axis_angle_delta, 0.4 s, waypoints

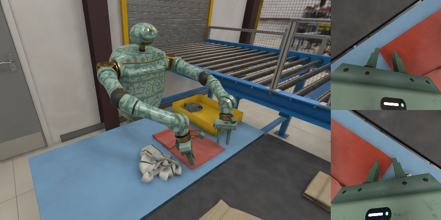R 694 -117 47, 27 25 -93, 70 -72 1, 37. L 701 112 50, 24 -25 -94, -72 -69 0, 37. Base. Camera 1129 -648 655, -68 57 -46, 63 78 3

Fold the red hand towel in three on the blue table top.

right position: 0.0 0.0 0.0
left position: 0.0 0.0 0.0
base: 1.2 0.0 0.0
